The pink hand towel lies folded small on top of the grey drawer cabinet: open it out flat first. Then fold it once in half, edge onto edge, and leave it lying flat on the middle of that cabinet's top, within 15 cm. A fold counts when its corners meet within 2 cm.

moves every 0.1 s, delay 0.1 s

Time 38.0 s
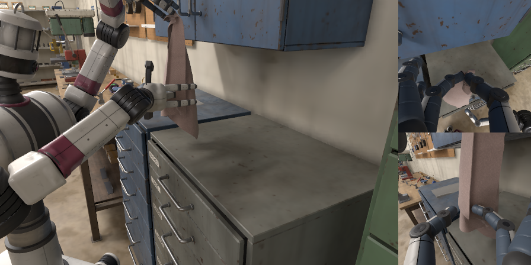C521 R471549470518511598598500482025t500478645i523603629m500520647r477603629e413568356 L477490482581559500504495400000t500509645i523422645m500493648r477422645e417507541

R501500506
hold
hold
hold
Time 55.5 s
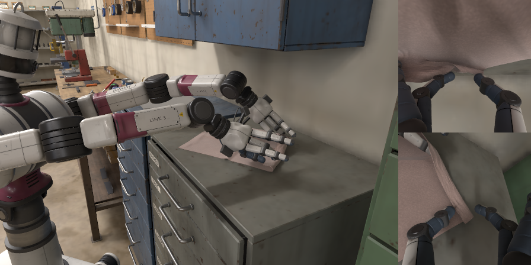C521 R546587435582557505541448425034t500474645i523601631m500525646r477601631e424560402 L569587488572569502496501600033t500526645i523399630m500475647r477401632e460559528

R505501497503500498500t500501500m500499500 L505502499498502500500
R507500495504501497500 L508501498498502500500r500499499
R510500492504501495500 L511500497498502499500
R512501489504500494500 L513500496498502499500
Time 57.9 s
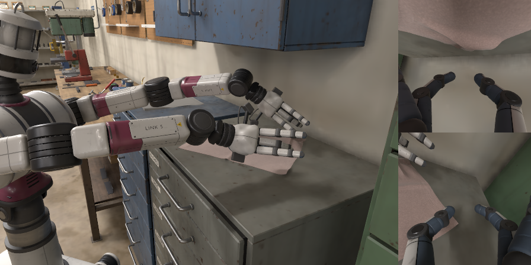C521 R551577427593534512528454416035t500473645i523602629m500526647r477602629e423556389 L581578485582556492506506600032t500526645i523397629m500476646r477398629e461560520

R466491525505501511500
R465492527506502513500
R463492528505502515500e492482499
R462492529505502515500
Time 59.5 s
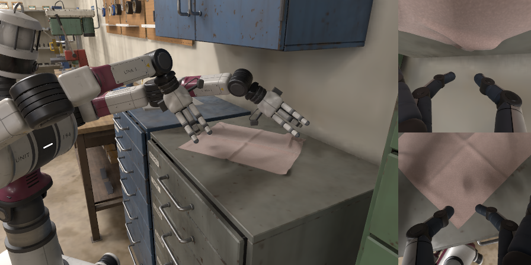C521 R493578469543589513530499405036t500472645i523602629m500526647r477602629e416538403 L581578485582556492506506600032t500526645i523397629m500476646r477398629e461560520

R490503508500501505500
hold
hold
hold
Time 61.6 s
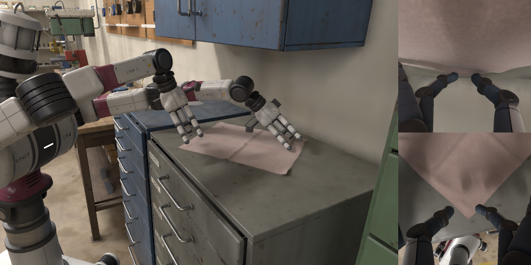C521 R489579473535593512528502404036t500472645i523602629m500526647r477602629e416538407 L578591487573567490509505599022t500521645i523399630m500481646r477398629e462564522

hold
L498492501501502498500t500507500m500493500
L497484502502505496500
L495479503503507494500
L495478503504508493500
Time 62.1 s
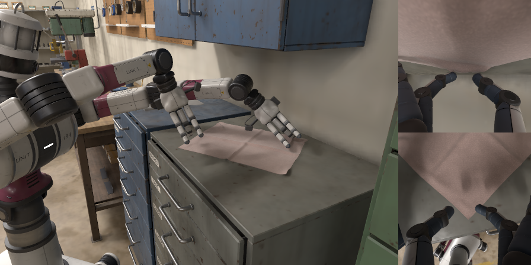C521 R489579473535593512528502404036t500472645i523602629m500526647r477602629e416538407 L577587488575565488514503599032t500525645i523399630m500476646r477398629e461562527

R500500500 L494478503506510493500
L493479503509511493500
L491479506513514492500
L489480508517518492500
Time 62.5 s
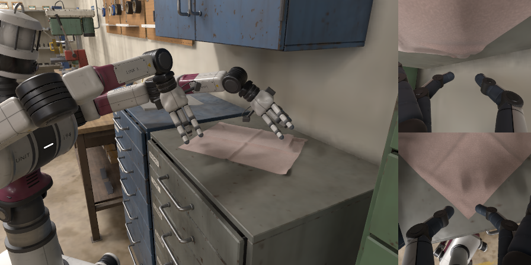C521 R489579473535593512528502404036t500472645i523602629m500526647r477602629e416538407 L575579489579559483526493596035t500527645i523399630m500474646r477398629e459559534

L487481510522521491500
L485483511526523490500
L483485511528525490500
L483488512528525490500
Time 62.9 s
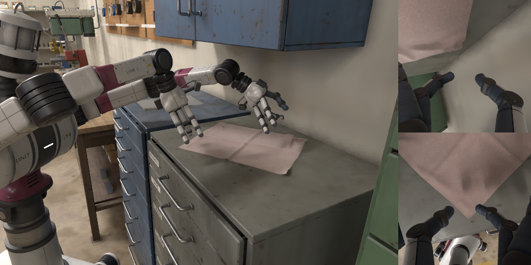C521 R489579473535593512528502404036t500472645i523602629m500526647r477602629e416538407 L569570492581554477549460578035t500528645i523399630m500474646r477398629e455557545

L483493513527524490500
L483498513525523490500
L483499513524523490500
L483499513523523491500e489508522
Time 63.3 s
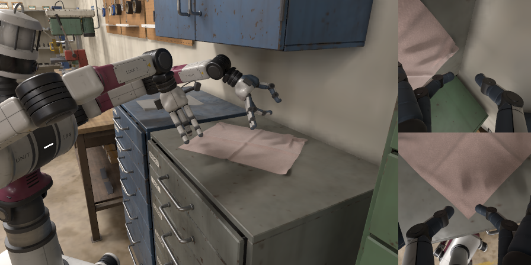C521 R489579473535593512528502404036t500472645i523602629m500526647r477602629e416538407 L561567498579553469561426530035t500528645i523399630m500474646r477397629e449557558

L482500514523523491500
L482501515523523490500
L482500515522524489500
L481500515521524489500
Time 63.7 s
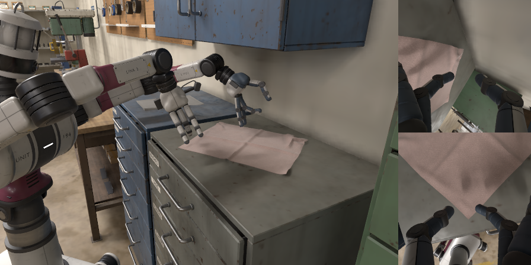C521 R489579473535593512528502404036t500472645i523602629m500526647r477602629e416538407 L553567504575553461551416483035t500528645i523399630m500474646r477397629e444560567

L481500515521524489500
L482500515521524488500
L482501514521525487500
L481503514521526488500
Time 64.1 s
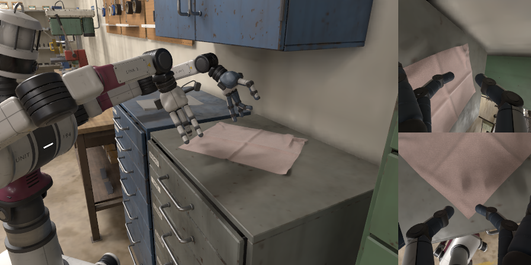C521 R489579473535593512528502404036t500472645i523602629m500526647r477602629e416538407 L545567510569554452524420444035t500528645i523399630m500474646r477397629e438563574

L481507515521527489500
L481510515520528490500
L481512514519529491500
L482514514519529491500
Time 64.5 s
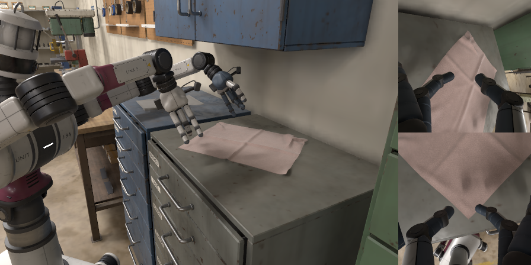C521 R489579473535593512528502404036t500472645i523602629m500526647r477602629e416538407 L538569515559559445490437423035t500528645i523399630m500474646r477397629e435565578

L484514512519529491500
L485513510519529492500
L486512508518529492500
L488510507518529492500
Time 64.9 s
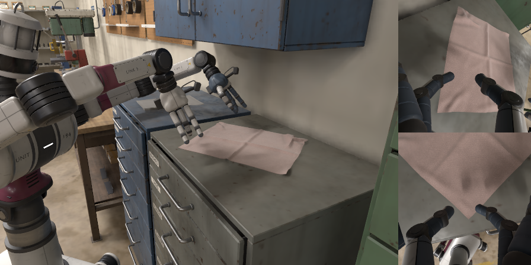C521 R489579473535593512528502404036t500472645i523602629m500526647r477602629e416538407 L530575520543568440450463422035t500528645i523399630m500474646r477397629e435566578

L489510507518530493500
L490510506517530494500
L491509504515529495500
L492508504512526496500
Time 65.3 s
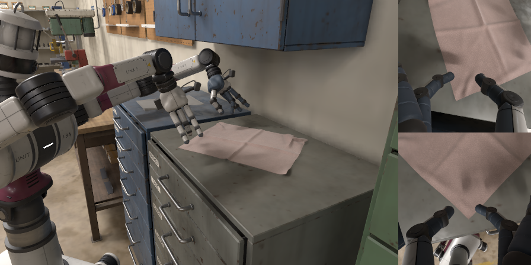C521 R489579473535593512528502404036t500472645i523602629m500526647r477602629e416538407 L524581524523580445415489448035t500528645i523399630m500474646r477397629e440563573

L494506503509521497500
L496505502506515498500
hold
L499501500501502500500
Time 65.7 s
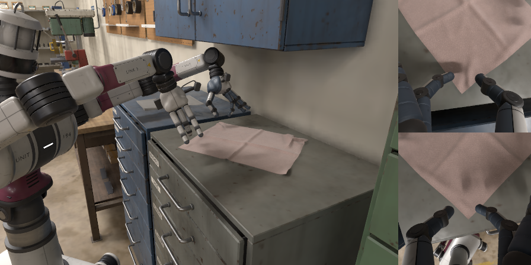C521 R489579473535593512528502404036t500472645i523602629m500526647r477602629e416538407 L522583525512585450404498473035t500528645i523399630m500474646r477397629e442562570

hold
hold
hold
R501507499500501500500 L501504500502501501500
R503514498 L501508500504502501500
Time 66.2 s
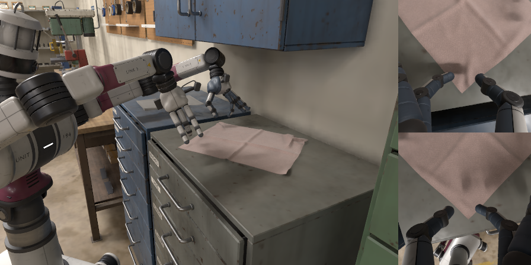C521 R489579473535593512528502404036t500472645i523602629m500526647r477602629e416538407 L521583525512586450404498473035t500528645i523399630m500474646r477397629e442562570

R504519497501502500500 L502511499505502501500
R504519497e505510495 L501512499505501501500
R502516498500501500500 L501511499504501501500
R501513499 L501510500
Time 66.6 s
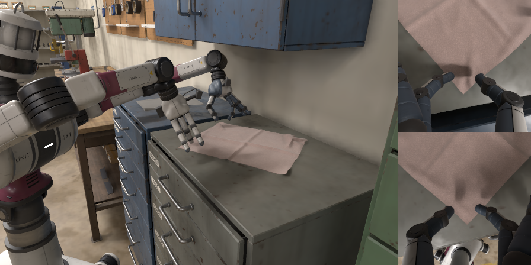C521 R490587472536593512525503403036t500472645i523602629m500526647r477602629e418542405 L522588525509589456403498476035t500528645i523399630m500474646r477397629e444563568

R500510500 L500509500
R500509500 L499509501
R500506500 L500506500
R500504500 L500504500
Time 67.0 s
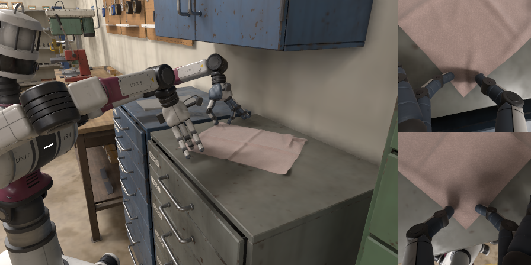C521 R490591472536593512525503403036t500472645i523602629m500526647r477602629e418542404 L522591525509590456403498476035t500528645i523399630m500474646r477397629e444564568

hold
Lm500500501
Lt500498500i500499499m500503500r500501501
Lt500494499i500502501m500509498r500504504
Lt500490497i500505504m500515496r500506505
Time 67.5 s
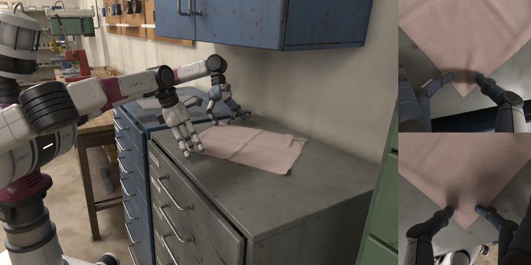C521 R490591471536592511525502403035t500472645i523602629m500525646r477602629e418542404 L522591525509590456403498476035t500527644i523399631m500474646r477398629e443564569

Rt500505500m500497501 Lt500481494i500505504m500526490r500506505
R501503502 L501503499t500472488i500504503m500536481r500506505
R502503503m500496501 L500502498t500472487i500503502m500534480r500506505
R502504504t500505500 L499501498t500477489i500502502m500524486
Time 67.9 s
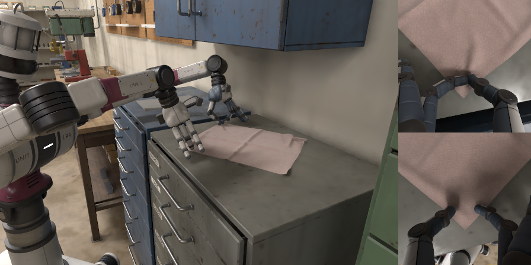C521 R490591472536593511525502403030t500476645i523602629m500524646r477602629e418543405 L521592524509590457403498476000t500511640i523409639m500500637r477402634e443564569

R502504504t500505500m500496500 L499501498i500501501m500523487r500507505
R502504504t500505500m500496500 L499501497t500478489m500524485r500507505
R502504504t500505500 L499501497t500477488i500501500m500526484r500507505
Rt500505500m500496500 L499501498t500476487m500527483
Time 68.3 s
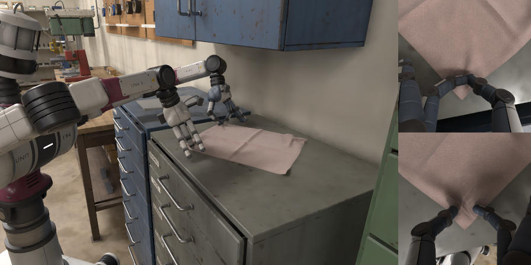C521 R491591473536593511525502403022t500481645i523602629m500521646r477602629e418543406 L521592523509590457403499476000t500510641i523410640m500499639r477405636e443564569

Rt500504500 L499502498t500476486m500528482r500507505
Rt500504500m500497501 L500502498t500475485m500529480
Rt500504500m500497501 Lt500475485
R501501500t500505500m500496501 L501501500500500500500r500505504
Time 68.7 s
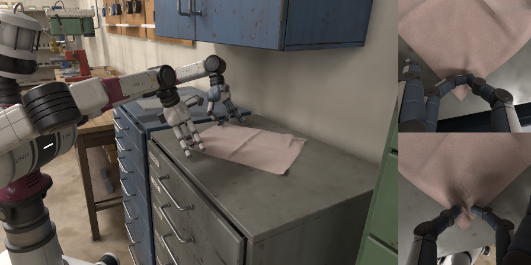C521 R491591473536593512525503403016t500484645i523602629m500518646r477602629e418543406 L521592523509590457403499476000t500509642i523416643m500499640r477406636e443564569

Rt500505500m500496500
Rt500505500m500495500 Li500495497
Rt500505500m500495500
Rt500505500
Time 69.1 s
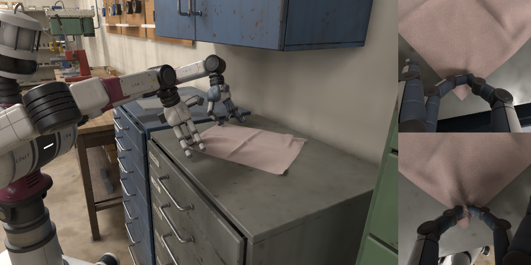C521 R491591473536593512525503403008t500489645i523602629m500514646r477602629e418543406 L521592523510590457403500476000t500509642i523415643m500499640r477408638e443564570

Rt500505500m500495500
Rt500505500m500495500
Rt500505500m500495500
Rt500506500m500494500
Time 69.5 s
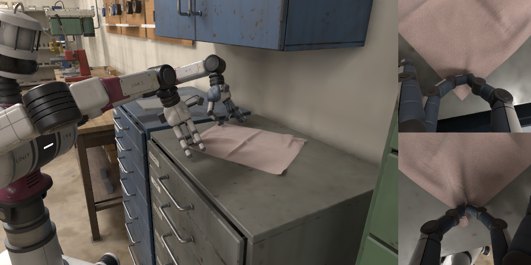C521 R491591473536593512525503403000t500492645i523602629m500510647r477602629e418543406 L521591523510590457403500476000t500509642i523411640m500499640r477408638e443564570

Rm500493499
Rt500508496m500489495
Rt500521488i500495504m500470483r500495504
Rt500531479i500494505m500456468r500494505
Rt500535476i500494505m500452462r500494505
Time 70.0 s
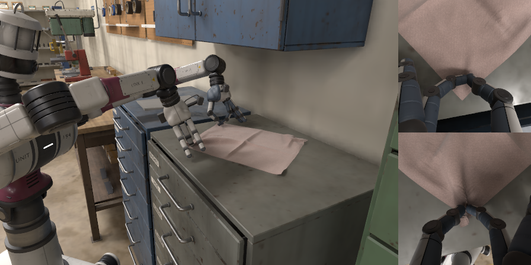C521 R491591473536593512525503403000t500493646i523600631m500510648r477600631e418543406 L521591523510590457403500476000t500509642i523411640m500499640r477408638e443564570

Ri500494505r500494505
Ri500494505r500494505
Ri500493505r500493505
Ri500493504r500493504
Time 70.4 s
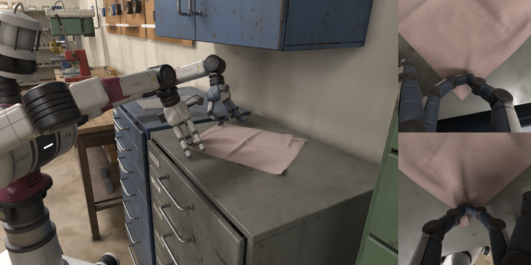C521 R491591473536593512525503403000t500493646i523594637m500510648r477594637e418543406 L521591523510590457403500476000t500509642i523411640m500499640r477408638e443564570

Rr500495503
Ri500494503r500494504
Ri500493504r500493504
Ri500493504
Ri500493503r500496502
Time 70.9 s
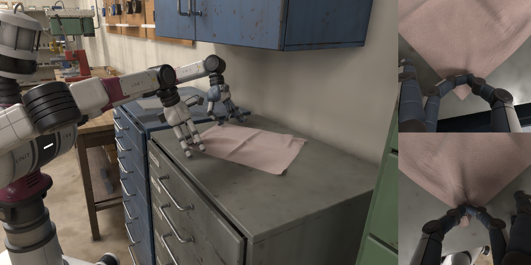C521 R491591473536593512525503403000t500493646i523585642m500510648r477588640e418543406 L521591523510590457403500476000t500509642i523411640m500499640r477408638e443564570

Rr500495503
Ri500497501r500494503
hold
hold
Rr500494503
Rr500493504
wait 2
Rr500494503
Rr500495503
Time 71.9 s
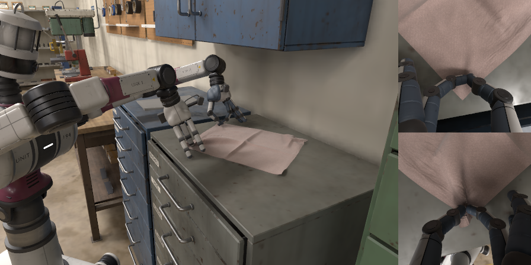C521 R491591473536593511525502403000t500493646i523578645m500510648r477586642e418543407 L521591523510590457403500476000t500509642i523411640m500499640r477408638e443564570

hold
hold
Rr500496502
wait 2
Rr500495502
Rr500495503
Rr500494503
Rr500493503
Rr500495503
Rr500494503 L500500500
Rr500493504 L500495500
Rr500494503 L500492499
L501493499
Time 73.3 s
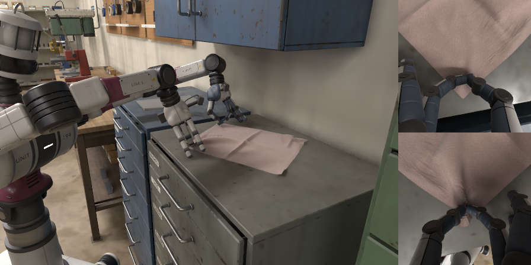C521 R491591473536593511525502403000t500493646i523578645m500510648r477585642e418543407 L521590523510590457403499476000t500509642i523411640m500499640r477412641e443563569

L501496500
Lt500505503i500493495m500490507r500492494
Lt500502503i500486489m500493507r500485488
hold
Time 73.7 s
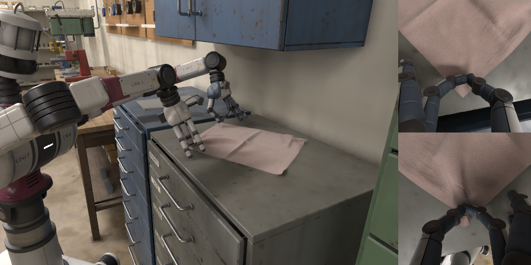C521 R491591473536593511525502403000t500493646i523578645m500510648r477585642e418543407 L521588523509590457403499476000t500512644i523406637m500495644r477409639e443563569

Lt500498501m500499502
Lt500496500m500503500
Lt500496500
Lt500497499m500505498
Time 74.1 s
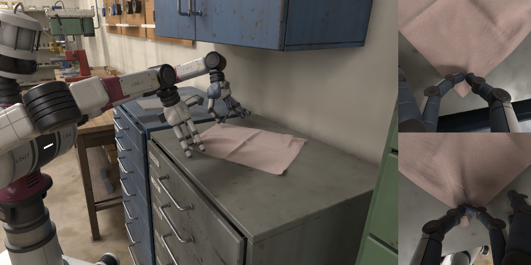C521 R491591473536593511525502403000t500493646i523578645m500510648r477585642e418543407 L521588523509590457403499476000t500509645i523398629m500494647r477401633e443563569

L501501500t500484492i500502502m500524487r500499499
Lt500477487i500506505m500534477r500503502
Rr500494503 Lt500483491i500508507m500525485r500509507
Lt500491495i500507506m500514492r500510507
Lt500498499i500506505m500504498r500510506
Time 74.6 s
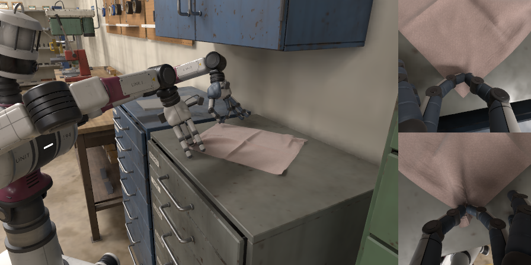C521 R491591473536593511525502403000t500493646i523578645m500510648r477585642e418543407 L521589523509590457403499476000t500508644i523403634m500496646r477408638e443563569

Lt500501499i500506504m500501499r500503502
Lt500504500i500502501m500497500r500497498
L501499500t500513500i500495496m500486501r500489492
L501498500500500501500t500520500i500490493m500478501r500488491
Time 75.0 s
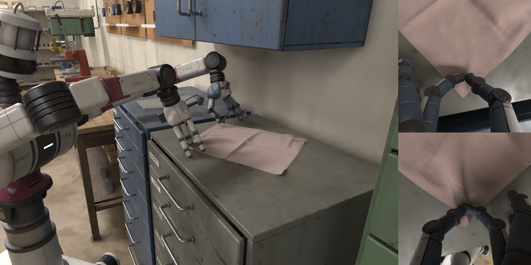C521 R491591473536593511525502403000t500493646i523578645m500510648r477585642e418543407 L521589523509590457403499476000t500510644i523409638m500494646r477412641e443563569

L500498499t500519501i500490492m500479501r500491493
L500498499500500501500t500513500i500493494r500491493
L501498500t500506500m500494500
L501498500
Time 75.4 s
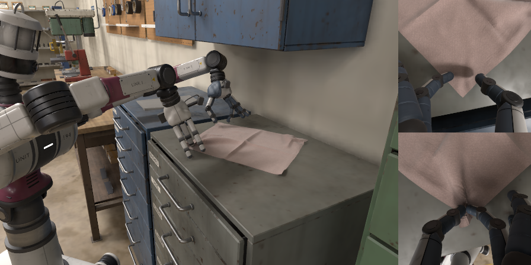C521 R491591473536593511525502403000t500493646i523578645m500510648r477585642e418543407 L521587522508590457403497476038t500529645i523400631m500472647r477400631e444562568

L501498500500500501500m500500499
Lm500501500
L500499500i500498498m500501500
Lt500499500m500501500
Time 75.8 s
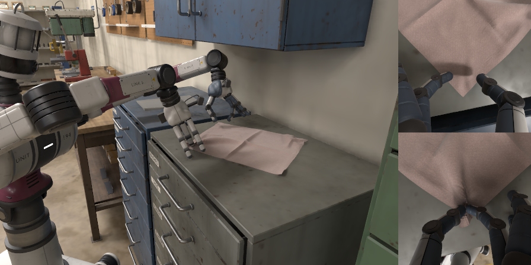C521 R491591473536593511525502403000t500493646i523578645m500510648r477585642e418543407 L521587522507590457403496476040t500530645i523399631m500472647r477397629e444562567

hold
hold
L501504501501499500500
L501507502502499500500
L500509502502499500500
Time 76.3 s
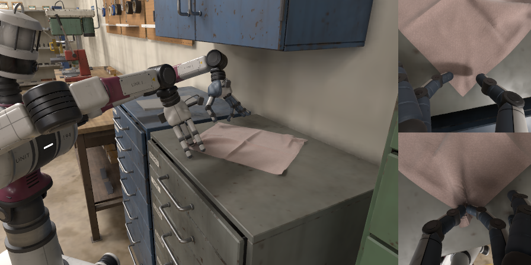C521 R491591473536593511525502403000t500493646i523578645m500510648r477585642e418543407 L521588523508591458403497475039t500529645i523399631m500473647r477397629e444562567

L500510502502499500500
L501510501
L501509500
L500507500
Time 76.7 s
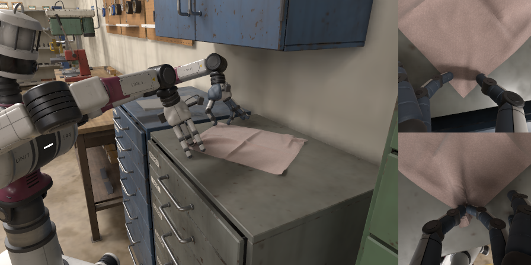C521 R491591473536593511525502403000t500493646i523578645m500510648r477585642e418543407 L521591523508591460403498474038t500529645i523399631m500473646r477397629e444563568

L500508500
Rr500494503
Lt500497500i500499499m500505500
Lt500492498i500501501m500512497r500503503
Lt500487497i500504503m500520495r500506505
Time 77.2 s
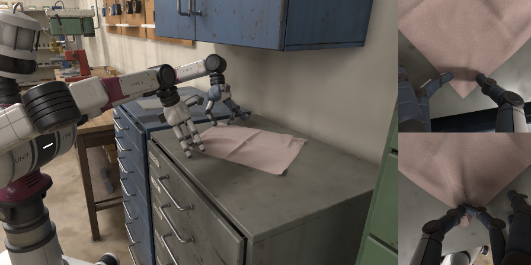C521 R491591473536593511525502403000t500493646i523578645m500510648r477585642e418543407 L521591523509591460403498474039t500529645i523399631m500472646r477397629e443563569

Lt500486497i500507505m500518495r500507506
Lt500490498i500507506m500508498r500506505
Rr500494503 Lt500507502i500494495m500485504r500495496
Lt500512503r500493494
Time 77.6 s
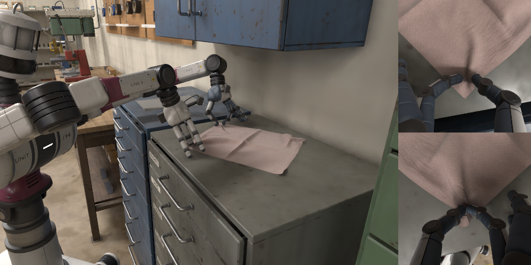C521 R491591473536593511525501403000t500493646i523578645m500510648r477585642e418543407 L520592523508591459403497474012t500519642i523406636m500490641r477403634e444563568

Lt500513503m500485504r500491492
Lt500514504m500490503r500497497
Lt500513503m500491503
Lt500512503m500490503
